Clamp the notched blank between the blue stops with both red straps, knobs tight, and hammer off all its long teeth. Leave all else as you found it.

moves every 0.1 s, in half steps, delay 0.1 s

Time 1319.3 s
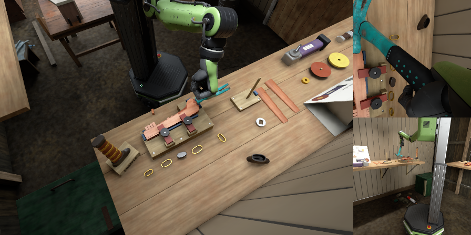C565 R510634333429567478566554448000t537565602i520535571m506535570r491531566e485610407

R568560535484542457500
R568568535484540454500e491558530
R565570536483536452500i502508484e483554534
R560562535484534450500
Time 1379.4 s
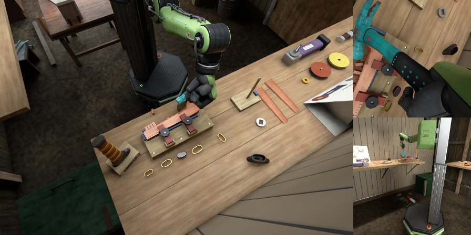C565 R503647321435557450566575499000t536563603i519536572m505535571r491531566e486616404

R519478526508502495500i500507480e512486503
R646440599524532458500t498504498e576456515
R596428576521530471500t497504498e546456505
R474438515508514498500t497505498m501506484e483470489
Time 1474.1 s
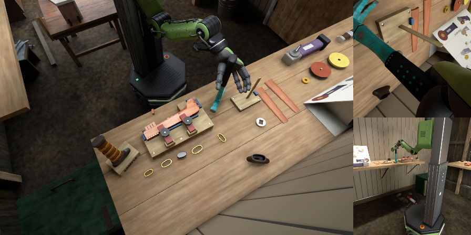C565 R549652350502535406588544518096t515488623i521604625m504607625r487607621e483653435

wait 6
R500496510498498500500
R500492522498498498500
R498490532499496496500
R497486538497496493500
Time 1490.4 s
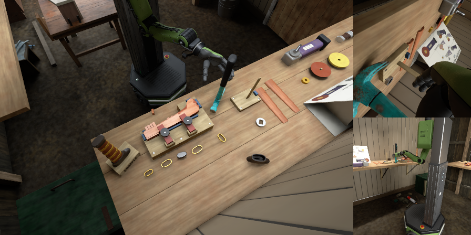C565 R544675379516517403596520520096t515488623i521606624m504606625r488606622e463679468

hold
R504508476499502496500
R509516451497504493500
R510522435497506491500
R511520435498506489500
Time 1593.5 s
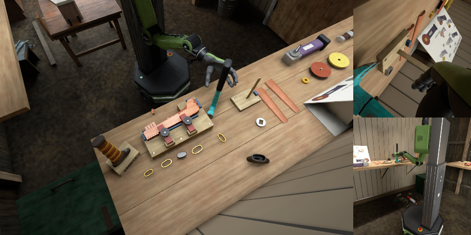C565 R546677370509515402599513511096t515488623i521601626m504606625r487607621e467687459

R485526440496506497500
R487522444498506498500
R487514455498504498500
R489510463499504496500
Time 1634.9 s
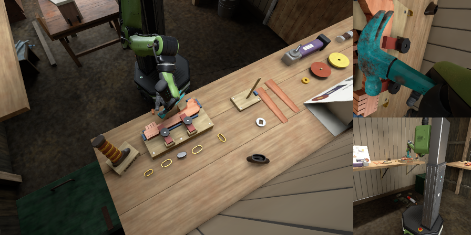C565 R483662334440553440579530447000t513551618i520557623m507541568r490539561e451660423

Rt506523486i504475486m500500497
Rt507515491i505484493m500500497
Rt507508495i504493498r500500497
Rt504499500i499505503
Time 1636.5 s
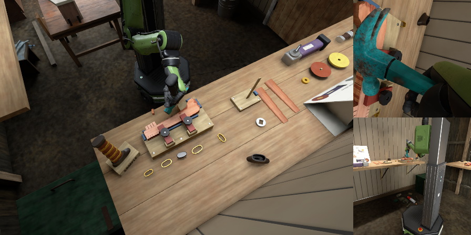C565 R494658340449552431586523454000t513555616i523548620m507540566r490538561e455663426

R601482534484470489500t501488505i496516506m500501498r500501497
R604494533488472487500t502489504m500502500r500501498
R604504529490474488500t501499501i499500500m500503501r499502500
R602520522488474489500t503519492i503479491m499503502
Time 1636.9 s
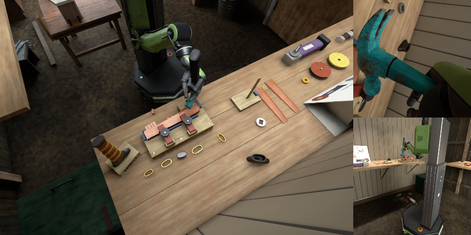C565 R514655345469547417595512471000t513543621i518566627m507541566r491538560e464668432

R599536516487474491500t506534481i506465480m499503500
R588558507486476497500t506532480i505468480m500502499r500501497
R575572501485476505500t506522486i503476487m500500497
R557576499487480512500t508514492i505486494m500500497
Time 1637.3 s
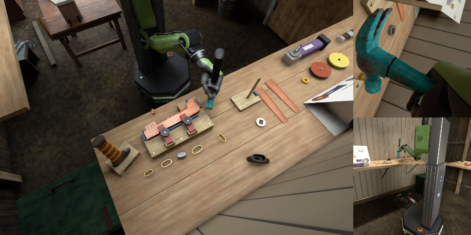C565 R534664346486539409599507488000t509554617i517553621m506542567r490539562e471673439

R541566500491486515500t506507495i503495499
R524540503496492509500t504498500i499505503
R511516506499496504500t500489504i494517507m500501497
Rt501488505i497516506m500501498r500501497
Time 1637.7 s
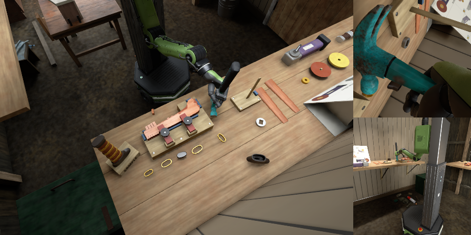C565 R540676345492532406599515496000t512554616i521552622m506540566r490539561e473674441

Rm500502500r500501498
Rt501501500i500498499m500503502r500502499
Rt503520491i502478490m500503502r499502500
Rt506534480i505464479
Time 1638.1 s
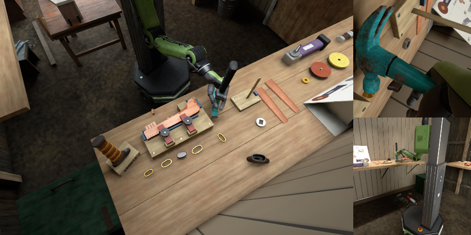C565 R540676345492532405599515497000t513546620i519562626m507541566r491539561e473674441

Rt505530480i504469480m500502499r500501498
Rt505520488i503479488m500500497
R503496505t507512493i504490496m500500497
Rt506504498i503502503r500500497
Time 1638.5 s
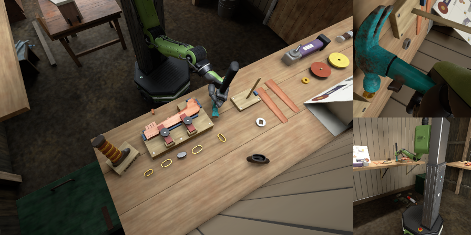C565 R540676345492532405599515497000t509555616i518548618m506541566r491539562e473674441

R503498505t504497501i501509505
R503506505t501489504i496516506m500501497
R503516505t501489504i497514505m500501499
R503520505m500502501
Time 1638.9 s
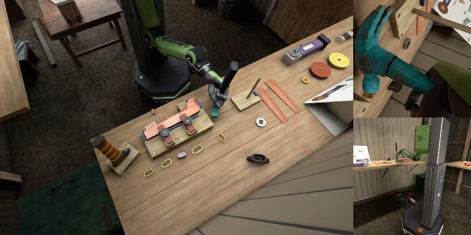C565 R541677345492532405599515497000t512548619i519562626m507540565r491538560e473674442

R503516505500500498500t502507498i501491497m500503502r499502500
R503508505498498498500t504525488i502471486
R501510504496498497500t507536478i506462477r500501499
R500510502495498497500t506528482i506471482m500502499r500501497
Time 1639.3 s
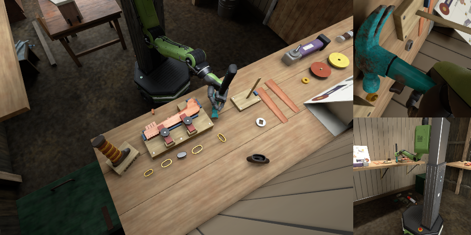C565 R541679345493530405599513497000t511552618i516556623m507541567r490539562e472675442

R500512500493498496500t507519488i506480489m500500497
R498514498493498496500t507511493i505489495
R496518497493498496500t506504497i504497500
R495518497492498498500t504497501i502504503m500501497r500501497
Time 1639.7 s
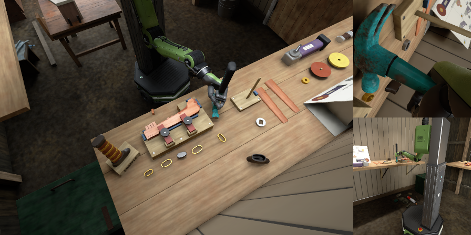C565 R541679346496525403600510499000t511553617i520554622m507540565r490539561e471677444

R495520497494498499500t501488504i497513505m500501498
Rm500502500
Rt500496502i498504500m500503502r500502499
Rt502517494i501481492m500504503r500502500
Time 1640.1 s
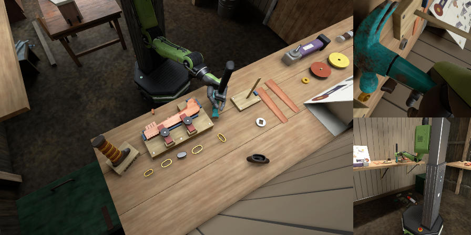C565 R541679346498522403600507500000t513543620i519566627m506540564r490539560e470677444

Rt506533483i505466482
R493520495t506533480i505467480m500502501r500501498
Rt506524485i505475485m500501499
Rt507516491i504483492m500501497
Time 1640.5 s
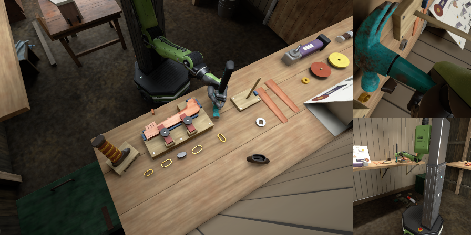C565 R542679346498522403600507500000t509554617i517554622m506541566r490539561e470677444

Rt507509495i504493498
Rt506501498i503501501
Rt504494501i502508503m500501497r500501497
Rt502489503i498511504m500501499
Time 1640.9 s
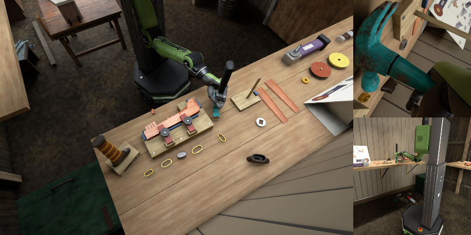C565 R542679346498522403600507500000t512551617i520556623m506541564r490539560e470677444

R493522495495498503500m500503501r500501498
R495526497493498503500t502507498i501491497m500504502r500502500
R495532497494498501500t504526488i503471486m500504502
R495532497492496500500t506536479i506464477m500503501r500501499
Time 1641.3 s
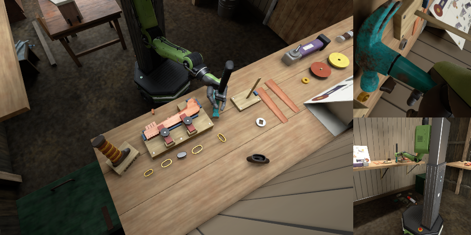C565 R542680346499520402600507500000t514548618i519558625m506541565r490539561e470678445

R495528497t506527483i507472483m500502499r500501497
Rt507518489i506480489m500500497
Rt506510494i504489496
R495520497t505502498i503497500
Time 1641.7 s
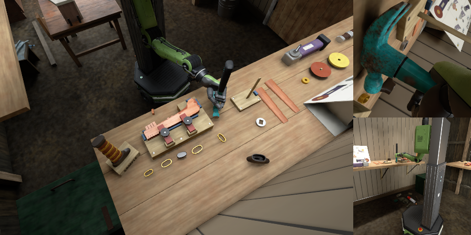C565 R542681346500517401600506501000t510553617i516556622m506541565r490539560e469678445

Rt503495501i502504503m500500497
Rt501488504i498511504r500501497
Rm500502500
Rt502505498i501492497m500504502r500502499
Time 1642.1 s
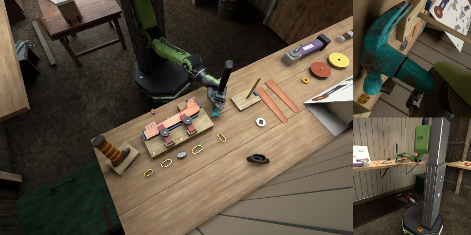C565 R542681346500517401600506501000t513548618i519562626m506540563r490539560e469678445

Rt504526488i503471486m500504503r500502500
Rt506536479i506463477m500503501r500502499
Rt506528482i508472482m500502500r500501498
Rt506518489i506479489m500501498
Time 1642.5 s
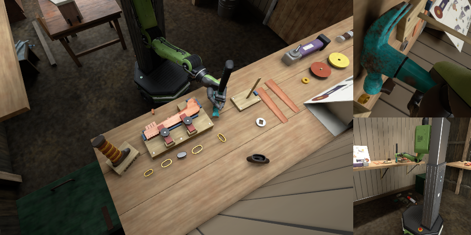C565 R542681346500517401600506501000t510554617i516556623m506542565r490540561e469678445

Rt506510493i505488495m500501497
Rt505502498i504496500r500501497
Rt503495501i502504503m501501497
Rt500487504i496512504r500501497
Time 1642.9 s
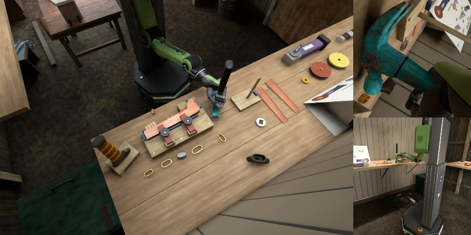C565 R542681346500517401600506501000t513553616i521556624m506541564r490539560e469678445

Rt500489504i497510503m500502501
Rt502503500i500495498m500504503r500502499
Rt504524489i503474487r500502500
Rt507536479i506462477m500503501
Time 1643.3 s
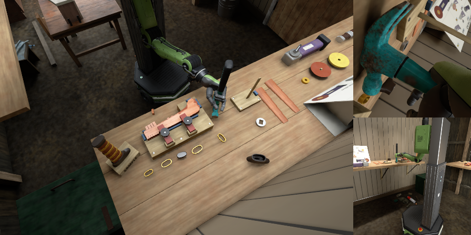C565 R542681346500517401600506501000t514547619i520560625m507541564r490540560e469678445

Rt505527483i500474483m500502500r500501498
Rt503511494i499494498m500501498
Rt505505498i501502503m500501498
Rt502498502i499509506
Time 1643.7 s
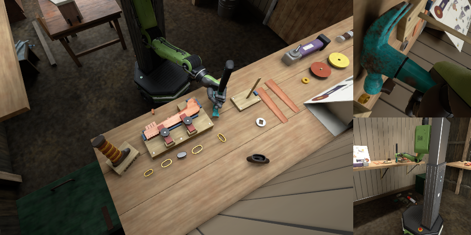C565 R542681346501517401600506501000t514559614i522544617m506541565r490539560e469678445

Rt499491505i496515507r500501497
Rt499485506i497519507
Rt500486505m501502499
Ri499517506m500503501r500501499
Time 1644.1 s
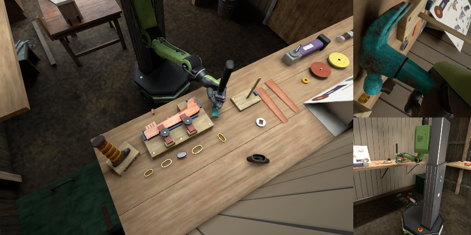C565 R542681346500517401600506501000t511555616i520550621m506541565r490539560e469678445

Rt501497502i499503501m500504502r500502500
Rt503517493i502481492m500504503
Rt506532482i505465481m500503501
Rt507533479i505467479m500502500r500501498
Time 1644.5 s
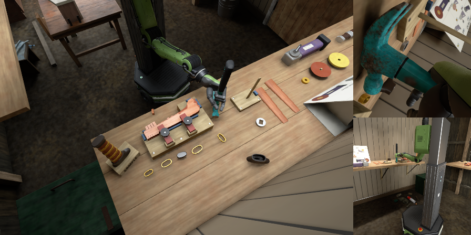C565 R542681346500517401600506501000t513551618i520556623m506542566r490540561e469678445

Rt506523486i504476486m500501498
Rt508514492i505490496m500501498
Rt506506497i502503504m500501498r500501497
Rt504499501i500510506m500501498
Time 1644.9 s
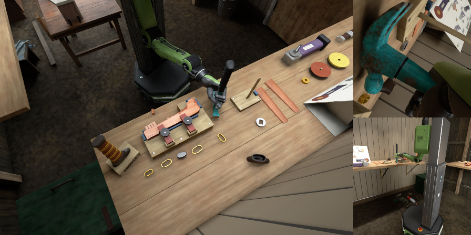C565 R542681346501517401600506502000t510556616i520545617m506542566r490540561e469678445

Rt500490504i495517507m500501498r500501497
Rt500488505i496516505
Rt501489504i498514504m500502500r500501498
Rt501496502i499503501m500503501r500502499
